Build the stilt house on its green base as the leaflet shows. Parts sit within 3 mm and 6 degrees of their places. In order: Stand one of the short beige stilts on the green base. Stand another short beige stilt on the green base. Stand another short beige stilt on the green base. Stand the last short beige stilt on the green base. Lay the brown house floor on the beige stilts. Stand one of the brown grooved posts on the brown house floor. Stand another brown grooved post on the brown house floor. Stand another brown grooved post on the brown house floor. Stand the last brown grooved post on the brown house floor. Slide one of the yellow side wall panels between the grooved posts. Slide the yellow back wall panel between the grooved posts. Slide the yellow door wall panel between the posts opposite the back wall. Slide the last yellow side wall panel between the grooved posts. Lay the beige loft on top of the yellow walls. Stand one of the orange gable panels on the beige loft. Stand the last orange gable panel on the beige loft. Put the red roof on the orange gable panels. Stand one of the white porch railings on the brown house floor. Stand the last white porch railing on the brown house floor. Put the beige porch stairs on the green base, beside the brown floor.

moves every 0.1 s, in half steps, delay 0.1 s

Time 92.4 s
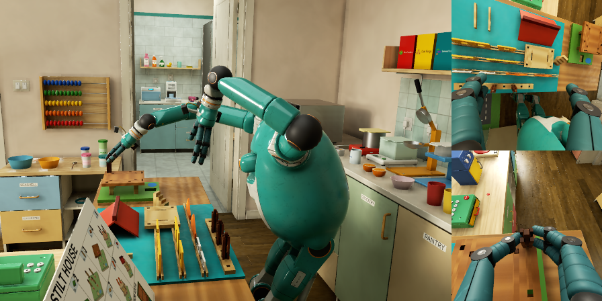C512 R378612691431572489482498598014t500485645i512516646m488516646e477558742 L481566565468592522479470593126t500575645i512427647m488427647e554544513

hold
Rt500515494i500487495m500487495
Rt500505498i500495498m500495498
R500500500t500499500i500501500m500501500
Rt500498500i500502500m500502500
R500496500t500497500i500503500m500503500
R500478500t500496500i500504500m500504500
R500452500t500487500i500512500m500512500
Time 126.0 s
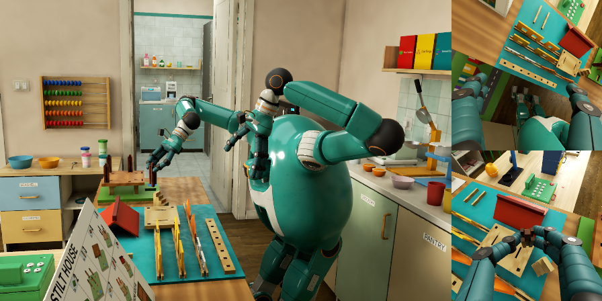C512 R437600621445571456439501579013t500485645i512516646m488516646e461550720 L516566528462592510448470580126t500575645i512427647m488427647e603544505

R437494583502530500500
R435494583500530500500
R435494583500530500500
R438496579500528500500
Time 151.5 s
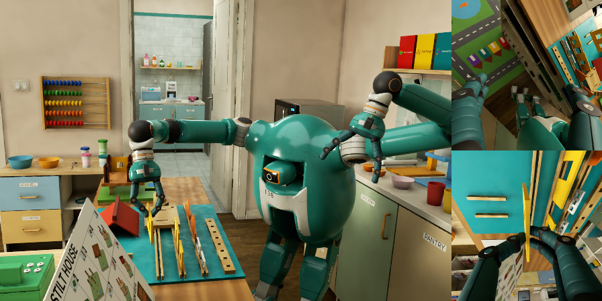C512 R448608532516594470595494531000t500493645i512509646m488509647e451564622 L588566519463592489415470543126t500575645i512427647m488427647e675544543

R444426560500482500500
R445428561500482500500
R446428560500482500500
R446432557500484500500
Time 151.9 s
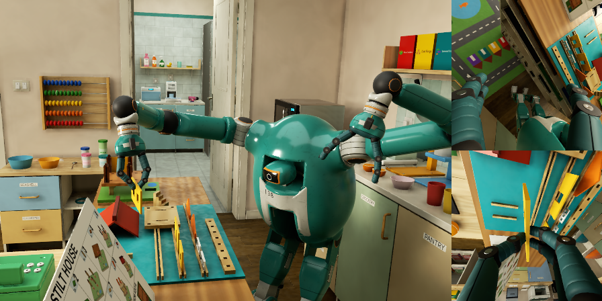C512 R436592545519594472590494543000t500493645i512509646m488508647e449557629 L588566519463592489415470543126t500575645i512427647m488427647e675544543

R451440553500486500500
R466474537500490500500
R480506520500494500500
R488514509
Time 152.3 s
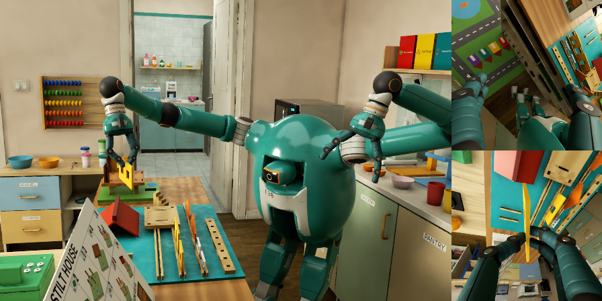C512 R427580556523594474585494552000t500493645i512509646m488508647e449551632 L588566519463592489415470543126t500575645i512427647m488427647e675544543

hold
hold
hold
B500498498
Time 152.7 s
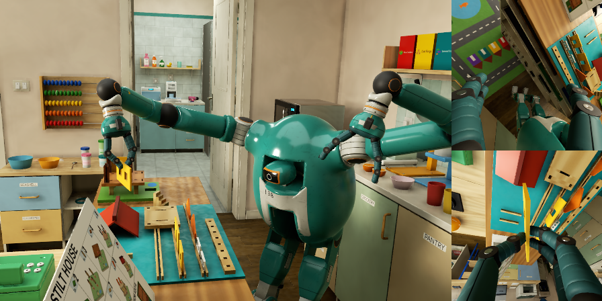C512 R425582558523594474584494553000t500493645i512509646m488508647e448552633 L588566519463592489415470543126t500575645i512427647m488427647e675544543

B498494491
B496488482
B493481473
B492475466
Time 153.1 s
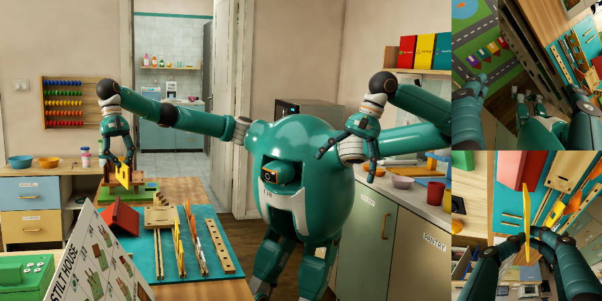C512 R422582563522594474586494551000t500493645i512509646m488508647e447552638 L583567520462592490416470545126t500575645i512427647m488427647e670544542

B490471460
B489468456
B488466453
R502500501500498500500 B488467452
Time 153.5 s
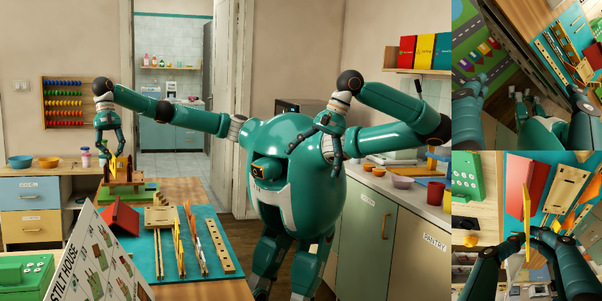C512 R407582593519594471591494541000t500493645i512509646m488508647e440552664 L562566531461592495422470554126t500575645i512427647m488427647e651544543

R502500501 B488468453
B490470458
B491474464
B493479470
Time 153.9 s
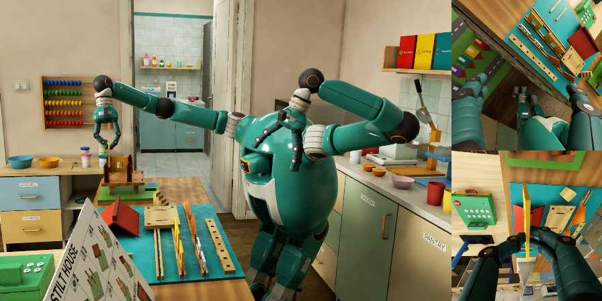C512 R394582630515594469596494528000t500493645i512509646m488508647e437552696 L539566548461592500430470565126t500575645i512427647m488427647e629544546

B495485478
B497491488
hold
hold
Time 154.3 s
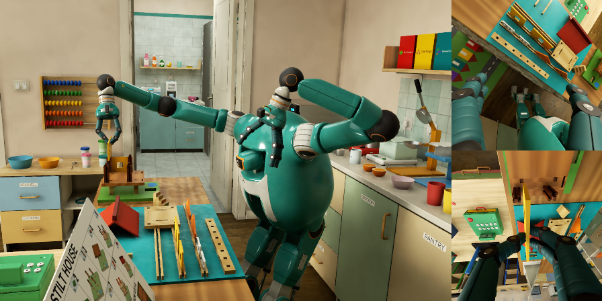C512 R390582650513594468597494522000t500493645i512509646m488508647e437552712 L528566557461592502434471570126t500575645i512427647m488427647e618544549

Rt500520489m500479489
hold
hold
hold
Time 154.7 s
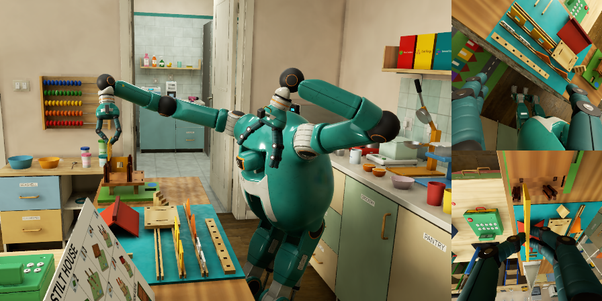C512 R390582649513594468597494522000t500493645i512509646m488508646e437552711 L529566556461592503434470569126t500575645i512427647m488427647e619544549

hold
hold
R496484511
R490472526
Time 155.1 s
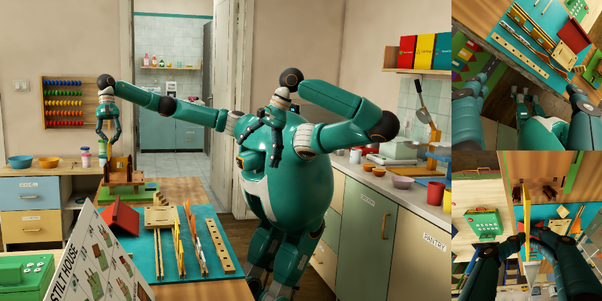C512 R390582649513594468597494522000t500493645i512509646m488508646e437552711 L529566556461592503434470569126t500575645i512427647m488427647e619544549

R478484556
R470508581
R464524594
R467528586
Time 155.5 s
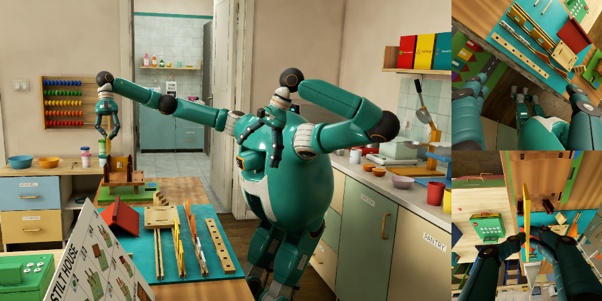C512 R385580663513594468597494522000t500493645i512509646m488508646e437551716 L529566556461592503434470569126t500575645i512427647m488427647e619544549

R478534558503500499500
R490536526
R498524508
hold
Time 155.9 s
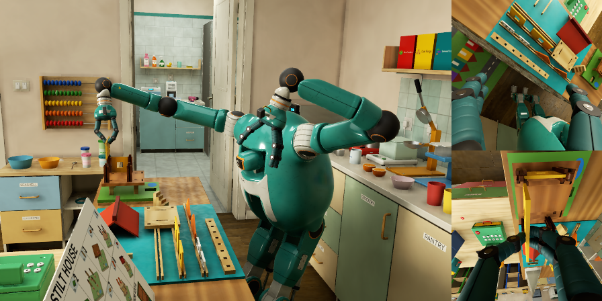C512 R381587674514594469597493522000t500493645i512509646m488508646e437554722 L529566556461592503434470569126t500575645i512427647m488427647e619544549

hold
hold
hold
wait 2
R499504497
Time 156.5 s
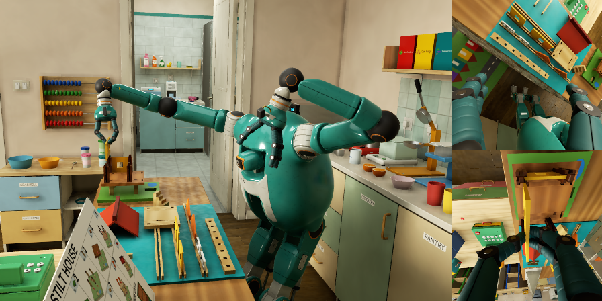C512 R381587674513594469597493522000t500493645i512509646m488508646e437554723 L529566556461592503434470569126t500575645i512427647m488427647e619544549

R499510496498498499500
R499512496497496501500
R499510497499496502500
R498510499
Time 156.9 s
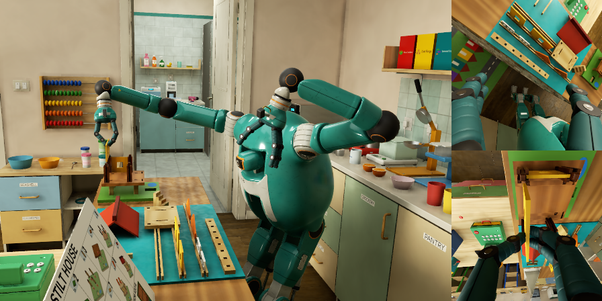C512 R381589673514594468597494524000t500493645i512509646m488508646e437555723 L529566556461592503434470569126t500575645i512427647m488427647e618544549

R498512499
R500512500
R500512500
R500510500
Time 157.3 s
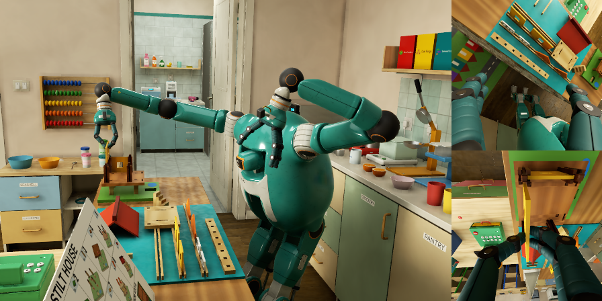C512 R380592673514594469597494524000t500493645i512509646m488508646e437556723 L529566556461592503434470569126t500575645i512427647m488427647e618544549

R500510500
R500512500
R500512500
hold
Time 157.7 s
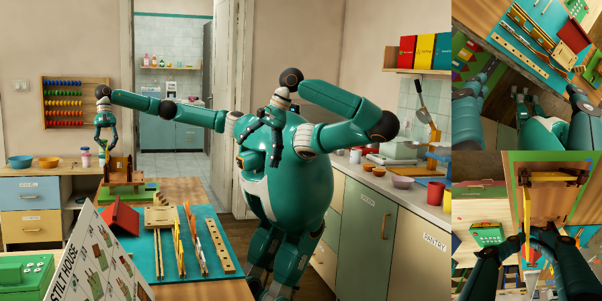C512 R380594673514594469597494524000t500493645i512509646m488508646e437558724 L529566556461592503434470569126t500575645i512427647m488427647e619544549

R500502500
hold
hold
R500516500
R500532500
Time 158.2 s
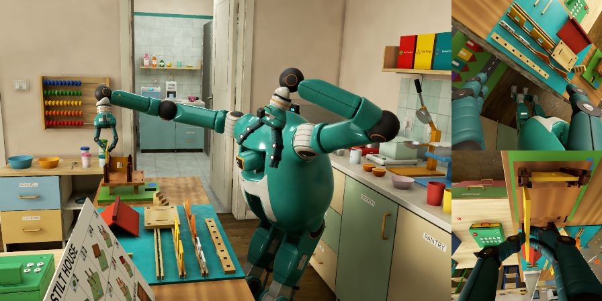C512 R380595673514594469597494524000t500493645i512509646m488508646e437558725 L529566556461592503434470569126t500575645i512427647m488427647e619544549

R500542500t500520490m500478488
R500544500
R500544500
R500540500
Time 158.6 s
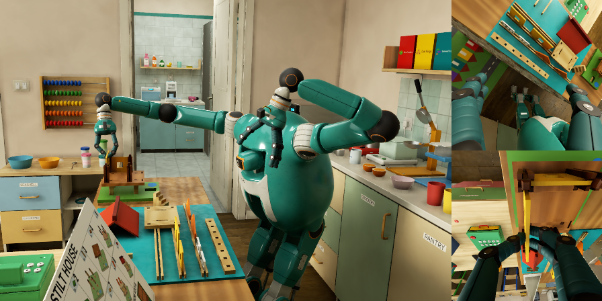C512 R380603673514594469597494524000t500492645i512509646m488508646e436562727 L529566556461592503434470569126t500575645i512427647m488427647e619544549

R500530500
R500520500
R498508499
hold
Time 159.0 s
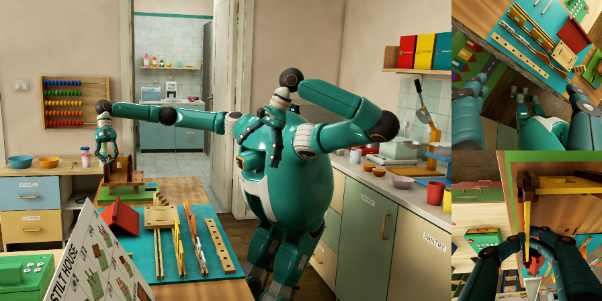C512 R380610673514594469597494524000t500492645i512509646m488508646e436565728 L529566557461592503434470569126t500575645i512427647m488427647e619544549

hold
Rt500515493i500488495m500484492
R500500500t500505498i500496499m500494498
Rt500499500i500501500m500501500
Rt500498500i500502500m500502500
R501500498t500497500i500503500m500503500
R501496498t500496500i500504500m500504500
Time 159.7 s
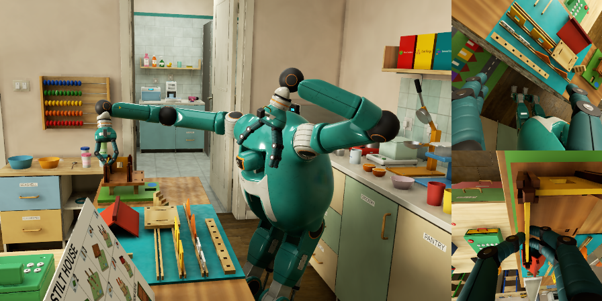C512 R380610673514594469597494524003t500490646i512511647m488510647e436565728 L529566557461592503434470569126t500575645i512427647m488427647e619544549

R500478500t500487500i500512500m500512500
R501458498t500485500i500513500m500514500
R514436483
R528428465
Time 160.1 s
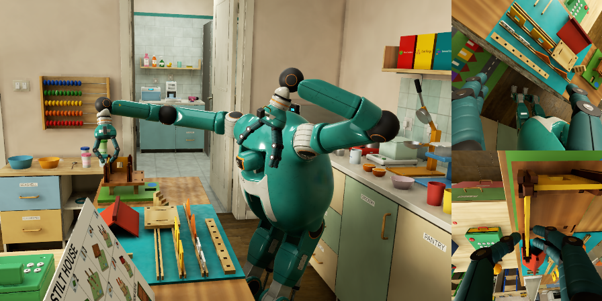C512 R380605673513594468597494524024t500479646i512520647m488519647e436563727 L529566557461592503434470569126t500575645i512427647m488427647e618544549

R546444441
R560470422
R567488414
R567496414
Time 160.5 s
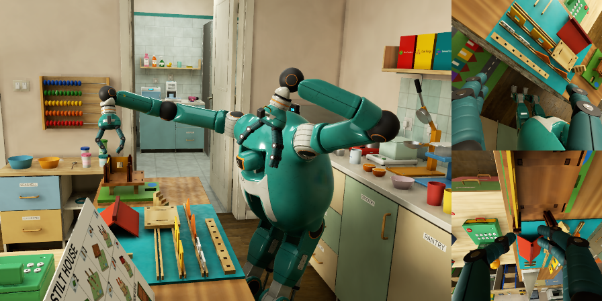C512 R389594661513594469597494524035t500473646i512525647m488525647e437559725 L529566556461592503434470569126t500575645i512427647m488427647e619544549

R567504414
R565510413
R565518413499502497500
R566522416
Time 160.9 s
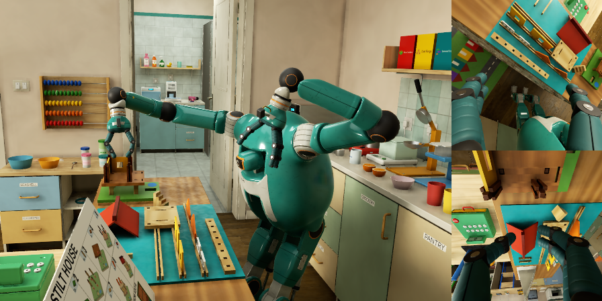C512 R404594642513594469597494524035t500473646i512525647m488525647e436560719 L529566557461592503434470569126t500575645i512427647m488427647e618544549

R567524414
R562522415
R562522415
R564520415
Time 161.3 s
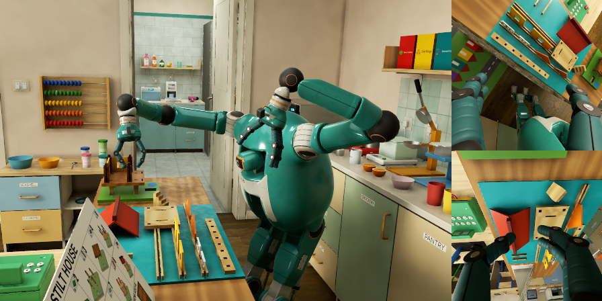C512 R418599623514594468597494523035t500473646i512525647m488525647e436562709 L529566557461592503434470569126t500575645i512427647m488427647e618544549

R565520413500502500500
R562520415
R564520415
R564520415
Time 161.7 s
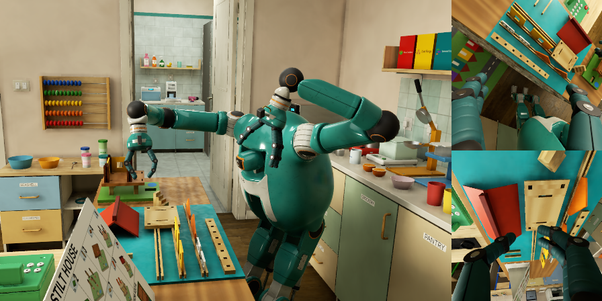C512 R432604604513594468597494522035t500473646i512525647m488525647e438563694 L529566557461592503434470569126t500575645i512427647m488427647e618544549

R565520413
R565520413
R564520415499502502500
R562520415
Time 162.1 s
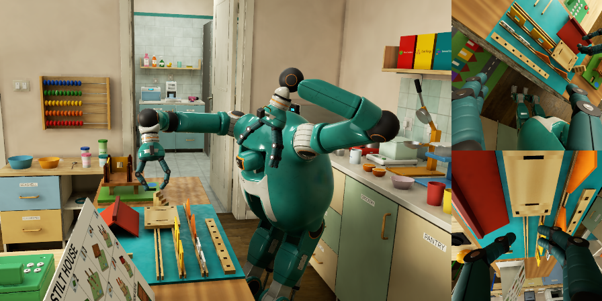C512 R446608585514594469597493522035t500473646i512525647m488525647e444565677 L529566556461592503434470569126t500575645i512427647m488427647e618544549

R564520415
R564522415
R558528422
R550538434498502499500
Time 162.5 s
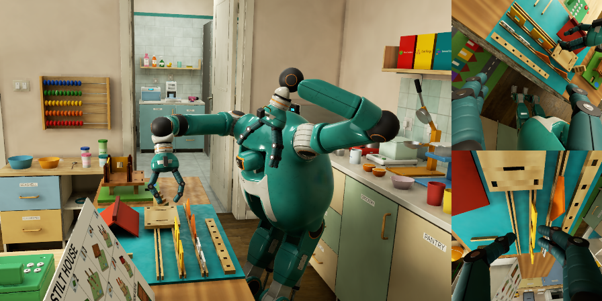C512 R460613567513594469598494521035t500473646i512525647m488525647e457565659 L529566556461592503434470569126t500575645i512427647m488427647e618544549

R532542458
R512540483
R501524496
R500508500
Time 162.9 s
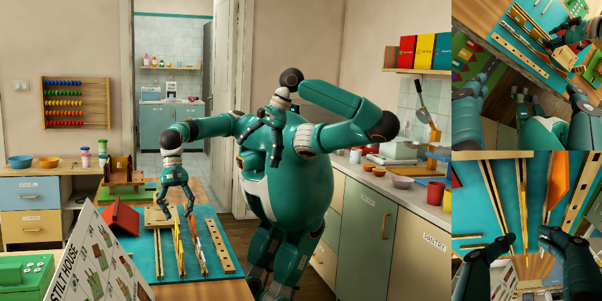C512 R467621557513594468598494520035t500473646i512525647m488525647e467569650 L529566556461592503434470569126t500575645i512427647m488427647e618544549

hold
hold
hold
R498514499t500505500i500496500m500495500
R499528497501500503500t500506500i500495500
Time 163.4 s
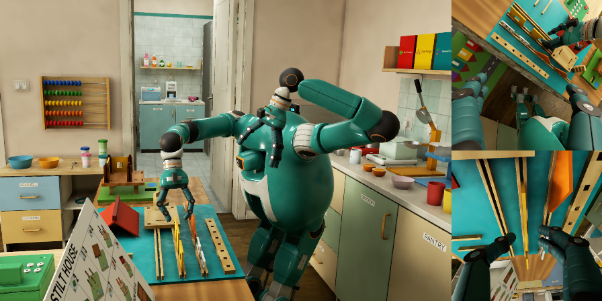C512 R467622557513594468598494521035t500473646i512525647m488525647e467570650 L529566556461592503434470569126t500575645i512427647m488427647e619544549

R501534498t500506500i500495500m500495500
R501528498501500503500t500506500i500495500m500495500
R498516499t500506500i500495500m500495500
Rt500506500i500495500m500495500
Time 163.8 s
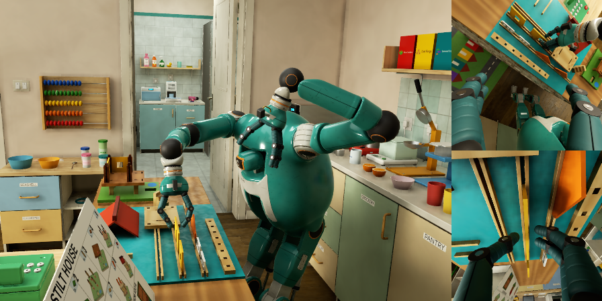C512 R467629557511594469598495520022t500480646i512520647m488520647e468573649 L529566556461592503434470569126t500575645i512427647m488427647e618544549

Rt500506500i500495500m500495500
Rt500506500i500495500m500495500
Rt500506500i500495500m500495500
Rt500506500i500495500m500494500
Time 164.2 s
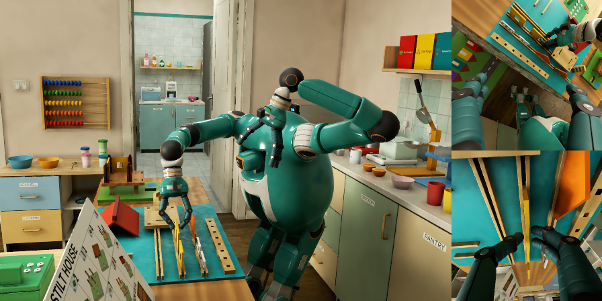C512 R467629556511594469598495520009t500488646i512514647m488514647e468573649 L529566556461592503434470569126t500575645i512427647m488427647e619544549

Rt500505500i500495500m500494500
Rt500501500i500495500m500499500
Rt500509495i500494497m500493497
Rt500518490i500488494m500487493
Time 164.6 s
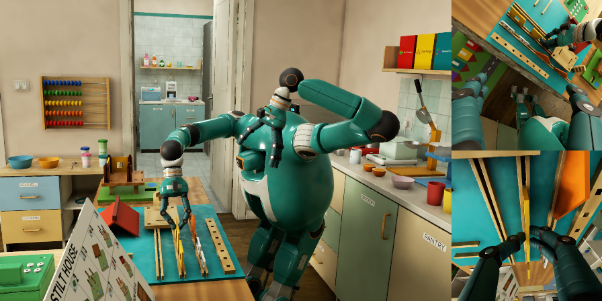C512 R467629557511594469598495520002t500491647i512510647m488510648e468573649 L529566557461592503434470569126t500575645i512427647m488427647e619544549

Rt500524486i500483491m500482491
hold
hold
R500484500
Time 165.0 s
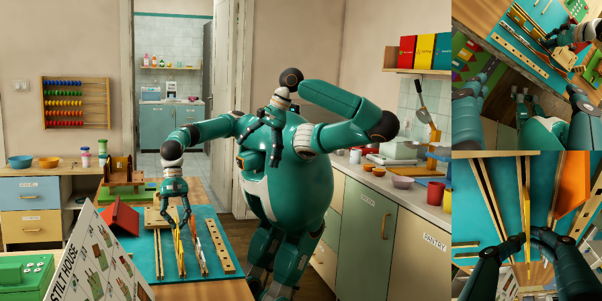C512 R467629557511594469598495520000t500493645i512509646m488509646e468573649 L529566556461592503434470569126t500575645i512427647m488427647e618544549

R500466500
R498448508
R490440520
R472446548
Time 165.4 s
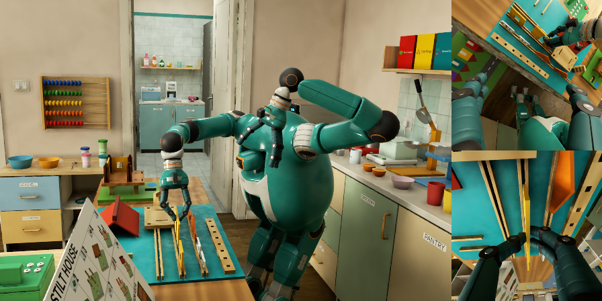C512 R466621558511594469598495520000t500493645i512509646m488509646e467569650 L529566556461592503434470569126t500575645i512427647m488427647e619544549

R460458575
R450468591
R450468593
R452468594
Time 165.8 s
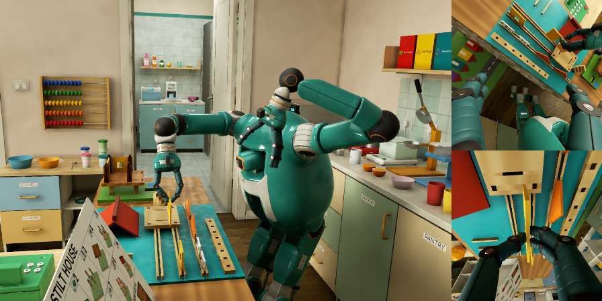C512 R457612574511594468598496520000t500493645i512509646m488509646e453565663 L528566557461592503435470569126t500575645i512427647m488427647e619544549

R452468592
R450470591
R453470590
R452468592
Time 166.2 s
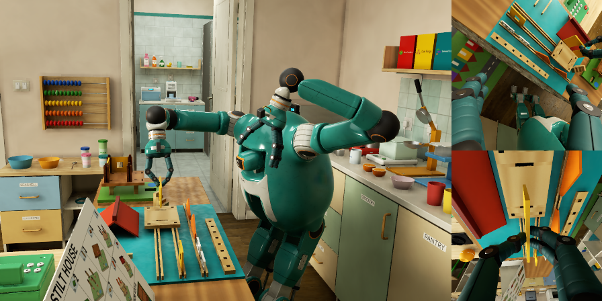C512 R447605594511594468598496520000t500493645i512509646m488509646e441563683 L529566556461592503435470569126t500575645i512427647m488427647e619544549

R452468592
R451468589501498498500
R451468589
R453466590
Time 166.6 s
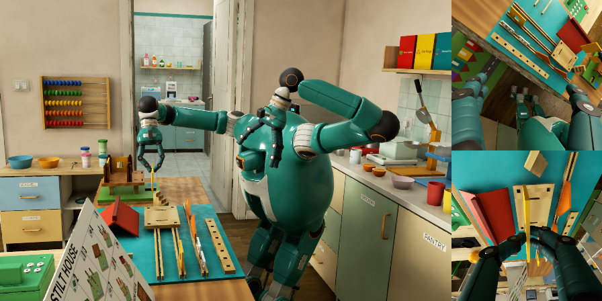C512 R437598614512594468598495521000t500493645i512509646m488509646e436560702 L529566556461592503435470569126t500575645i512427647m488427647e619544549

R452466592
R450468591
R451470589e508482569
R453470590
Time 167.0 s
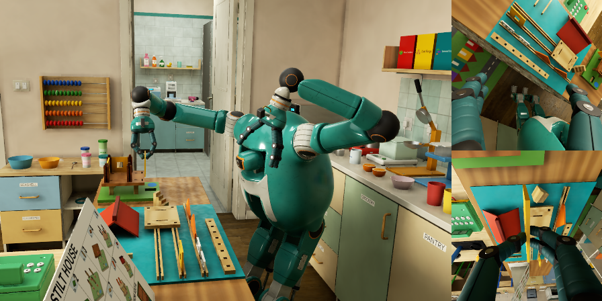C512 R426590634512594468598495521000t500493645i512509646m488509646e436558719 L529566557461592503435470569126t500575645i512427647m488427647e619544549

R452470592503500499500
R450474593
R450476593
R450480593500500500500
